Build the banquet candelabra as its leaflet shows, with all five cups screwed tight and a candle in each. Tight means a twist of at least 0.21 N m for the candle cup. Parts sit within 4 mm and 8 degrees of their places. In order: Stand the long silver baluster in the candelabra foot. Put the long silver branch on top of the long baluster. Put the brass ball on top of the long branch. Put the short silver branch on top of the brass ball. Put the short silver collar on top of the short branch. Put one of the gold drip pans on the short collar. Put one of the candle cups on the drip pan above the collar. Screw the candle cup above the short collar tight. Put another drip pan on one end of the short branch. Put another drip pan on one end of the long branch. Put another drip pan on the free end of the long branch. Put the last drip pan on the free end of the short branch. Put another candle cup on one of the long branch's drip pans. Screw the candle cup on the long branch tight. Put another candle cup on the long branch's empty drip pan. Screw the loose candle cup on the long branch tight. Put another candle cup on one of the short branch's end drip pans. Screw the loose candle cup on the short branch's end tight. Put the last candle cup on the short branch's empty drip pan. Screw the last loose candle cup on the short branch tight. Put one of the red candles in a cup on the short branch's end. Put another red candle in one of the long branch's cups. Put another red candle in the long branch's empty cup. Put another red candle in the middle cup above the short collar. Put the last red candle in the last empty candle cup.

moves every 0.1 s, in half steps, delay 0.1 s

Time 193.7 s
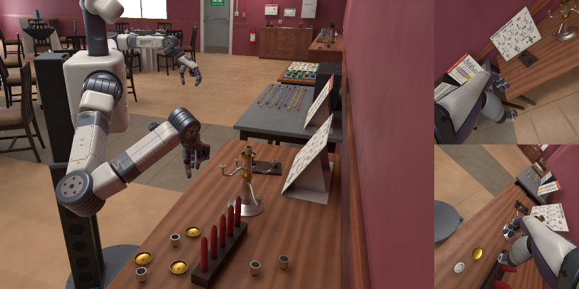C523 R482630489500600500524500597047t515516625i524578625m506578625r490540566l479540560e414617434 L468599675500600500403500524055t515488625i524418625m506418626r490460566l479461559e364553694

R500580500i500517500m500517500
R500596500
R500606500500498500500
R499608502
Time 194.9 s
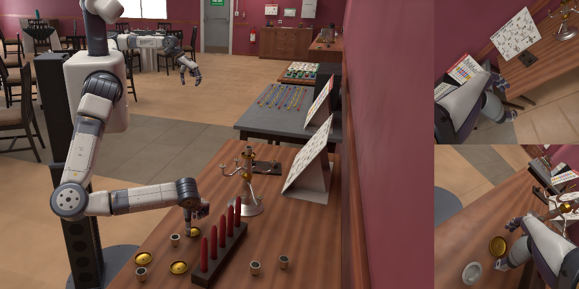C523 R482684490500600500523500597083t515498625i524596625m506596626r490540566l479540560e401632446 L468599675500600500403500524055t515488625i524418625m506418626r490460566l479461559e364553694

hold
hold
hold
R500508500
R501514498500502500500
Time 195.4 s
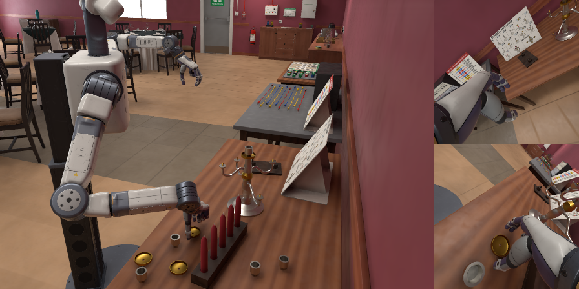C523 R482685490500600500523500597083t515498625i524596625m506596626r490540566l479540560e401632446 L468599675500600500403500524055t515488625i524418625m506418626r490460566l479461559e364553694

R503516499e498510513
R502514501e499510512
hold
hold
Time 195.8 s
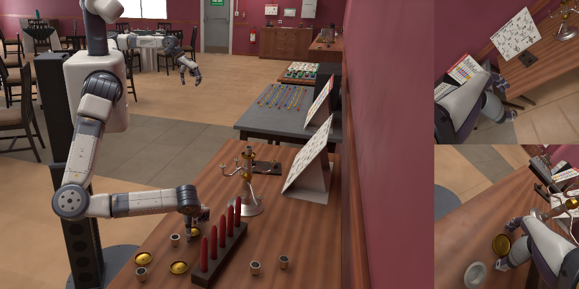C523 R482688490500600500524500597083t515498625i524596625m506596626r490540566l479540560e401633448 L468599675500600500403500524055t515488625i524418625m506418626r490460566l479461559e364553694

R500500500t500503500i500495500m500495500
hold
R500502500i500495500m500495500
Rt500502500i500495500m500495500
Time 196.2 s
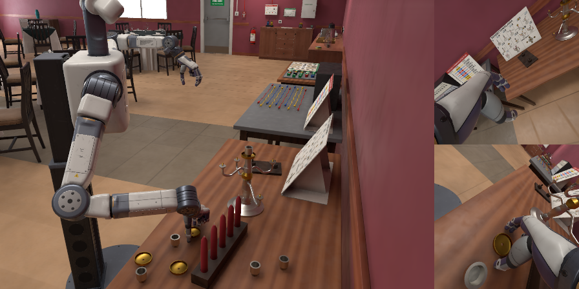C523 R482689490500600500524500597076t515501625i524591625m506592626r490540566l479540560e401633448 L468599675500600500403500524055t515488625i524418625m506418626r490460566l479461559e364553694

Rt500502500i500495500m500495500
Rt500502500i500495500m500495500
Rt500502500i500495500m500495500
Rt500502500i500495500m500495500
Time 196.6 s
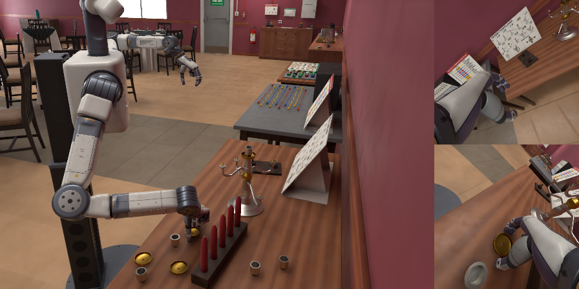C523 R482689490500600500524500597068t515503625i524585625m506586626r490540566l479540560e401633448 L468599675500600500403500524055t515488625i524418625m506418626r490460566l479461559e364553694

Ri500495500m500495500
Rt500502500i500495500m500495500
Rt500502500i500495500m500495500
Ri500495500m500495500
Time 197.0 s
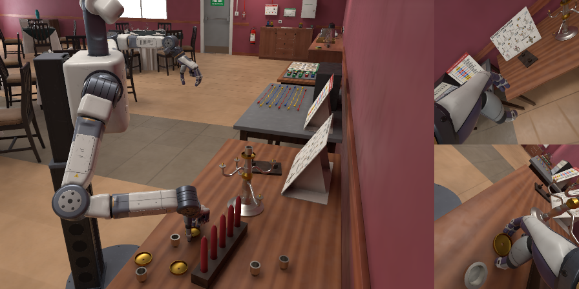C523 R482689490500600500524500597060t515505625i524579625m506580626r490540566l479540560e401633448 L468599675500600500403500524055t515488625i524418625m506418626r490460566l479461559e364553694

Rt500502500i500495500m500494500
Rt500503500i500495500m500495500
Ri500495500m500494500
Rt500498500i500498500m500494500
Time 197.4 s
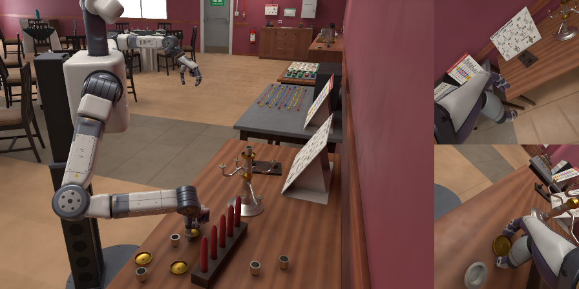C523 R482689490500600500524500597052t515507625i524574625m506573626r490540566l479540560e401633448 L468599675500600500403500524055t515488625i524418625m506418626r490460566l479461559e364553694

Rt500501500m500499500
Rt500509500i499497500m500498499r500501498l500500499
Rt501516499i499494499m500496498r500500497l500500497
Rt501516499m500494498
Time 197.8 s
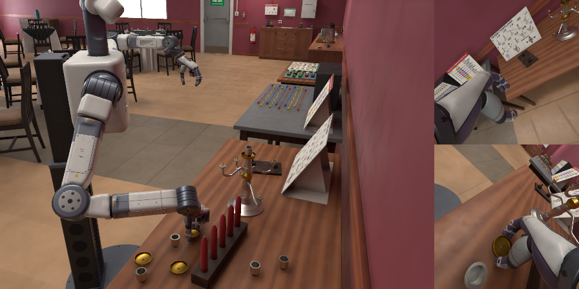C523 R482689490500600500524500597049t515508625i524572626m506572626r490540565l479540558e401633448 L468599675500600500403500524055t515488625i524418625m506418626r490460566l479461559e364553694

Rt501516499i499491498m500492498r500500497
Ri499490498m500491498r500500497l501501498
R500494500l501501498
R500486500i499491498r500500497l501501498
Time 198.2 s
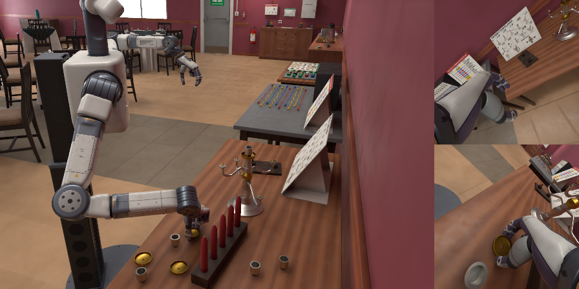C523 R482688490500600500524500597048t515508625i524571626m506571626r490540561l479540555e401633448 L468599675500600500403500524055t515488625i524418625m506418626r490460566l479461559e364553694

R500478500l500500498
R500474500
R500476500r500501497l500500498
hold
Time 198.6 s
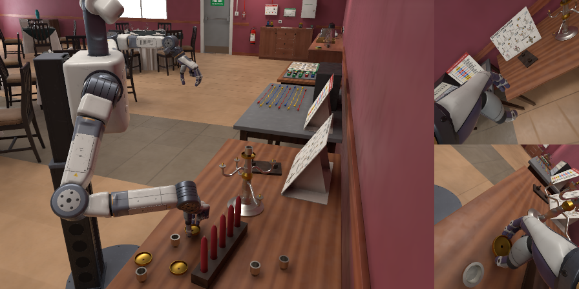C523 R482684490500600500524500597048t515508625i524571625m506571626r490540559l479541553e401632446 L468599675500600500403500524055t515488625i524418625m506418626r490460566l479461559e364553694

hold
Rr500501499l500501499
R500500500
R500498500
R502484501r499501499l500500499
R502466504
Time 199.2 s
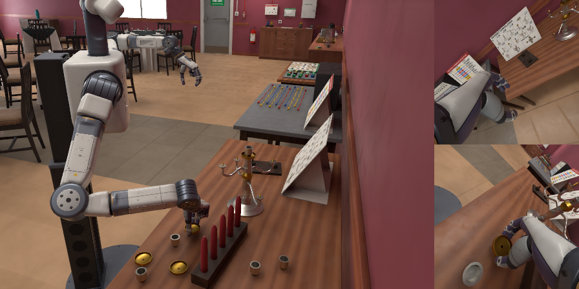C523 R482683490500600500524500597048t515508625i524571625m506571626r490542557l478542552e401632446 L468599675500600500403500524055t515488625i524418625m506418626r490460566l479461559e364553694

R508444510
R512430518
R520416528
R525406538
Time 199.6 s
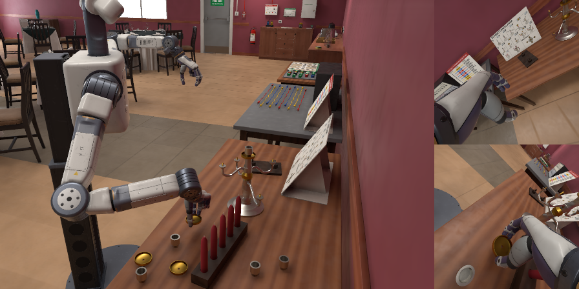C523 R484671492500600500524500597048t515508625i524571625m506571626r490542556l478542551e406629443 L468599675500600500403500524055t515488625i524418625m506418626r490460566l479461559e364553694

R532404545e568494495
R535404549e581494501
R537406553502500501500
R538408554
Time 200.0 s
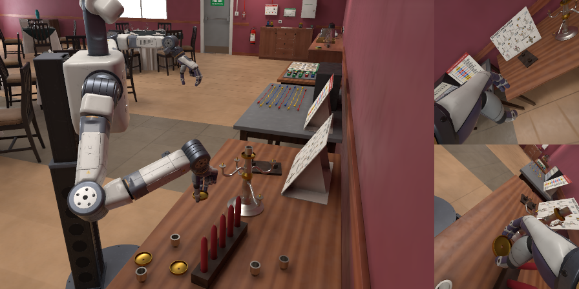C523 R491650502500600500524500597048t515508625i524571625m506571626r490542556l478542551e422627443 L468599675500600500403500524055t515488625i524418625m506418626r490460566l479461559e364553694

R541408558
R541412558
R541416561e603486540
R541422561e599486549
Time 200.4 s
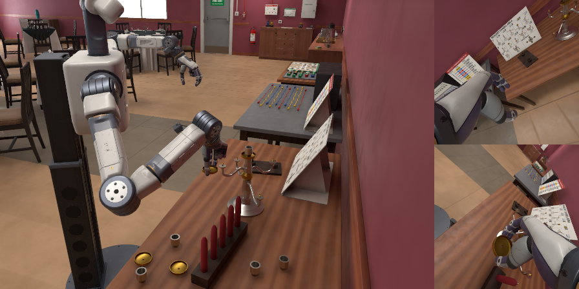C523 R499631514499600500524500597048t515508625i524571625m506571626r490542556l478542551e445624448 L468599675500600500403500524055t515488625i524418625m506418626r490460566l479461559e364553694

R538434554e586484547
R534448547e569484544
R525466538t499516498m500492497r500501500
R519486529
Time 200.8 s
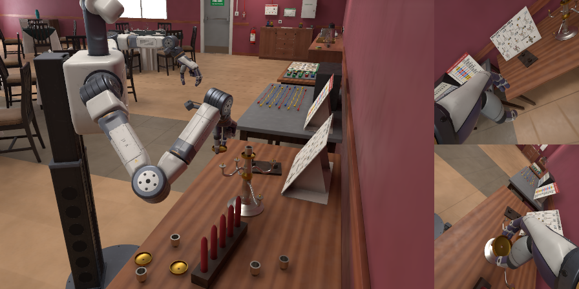C523 R506619525499600500524500597048t515508625i524571625m506571626r490542556l478542551e460620457 L468599675500600500403500524055t515488625i524418625m506418626r490460566l479461559e364553694

R511506517501500498500
R504518505
R500514500
Rt502516500i499493499
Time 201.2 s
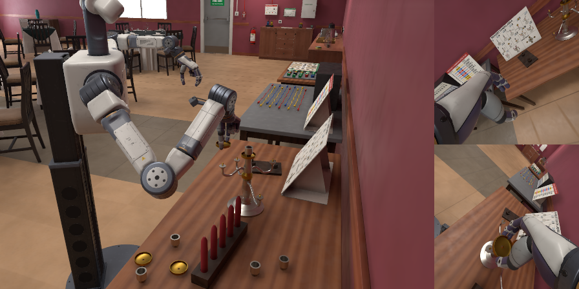C523 R508620528500600500524500597048t514507624i524571625m507570625r490543556l478542551e460621458 L468599675500600500403500524055t515488625i524418625m506418626r490460566l479461559e364553694

R500500500
hold
hold
R500512500
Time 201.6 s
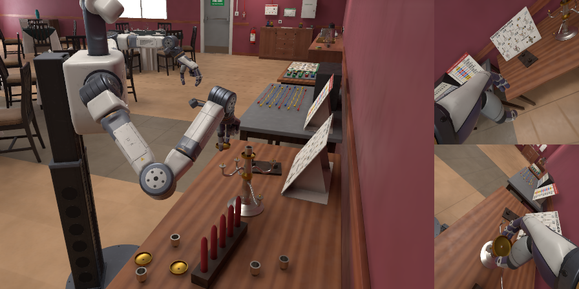C523 R508620528500600500524500597048t515507625i524571626m507570625r490543556l478542551e460621458 L468599675500600500403500524055t515488625i524418625m506418626r490460566l479461559e364553694

R501528503
R498546506
R499554509
R498554506
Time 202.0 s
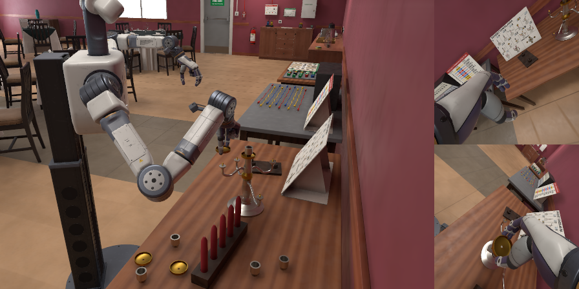C523 R508627529500600500524500597048t515507625i524571626m507570625r490543556l478542551e456625458 L468599675500600500403500524055t515488625i524418625m506418626r490460566l479461559e364553694

R499546504
R499534502
R499524502
R500516500
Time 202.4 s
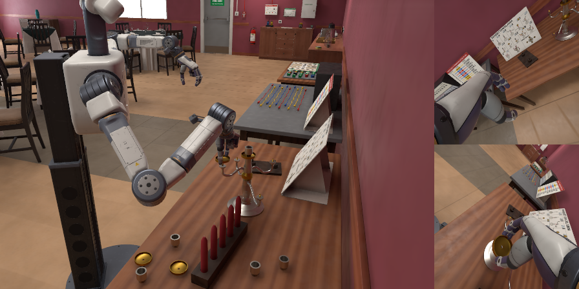C523 R508636530500600500524500597048t515507625i524571626m507570625r490543556l478542551e453627458 L468599675500600500403500524055t515488625i524418625m506418626r490460566l479461559e364553694

R500512500
hold
hold
hold
